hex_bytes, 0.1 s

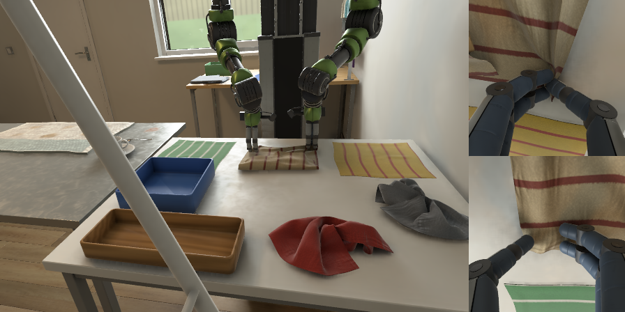R 42 435 1017, 0 100 0, -19 0 -98, 29, tips 0 -24 145, 12 23 146, -12 22 146. L 245 423 967, -2 99 -14, 22 14 96, 0, tips 0 8 144, 12 -1 145, -12 -2 145. Base. Camera 451, -3 42 91, 100 7 0

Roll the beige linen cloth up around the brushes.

7F98037F4800800800CCB80082E80C8007CD8008007C8809800800800800800800FFF800800800800800800800800800800800800
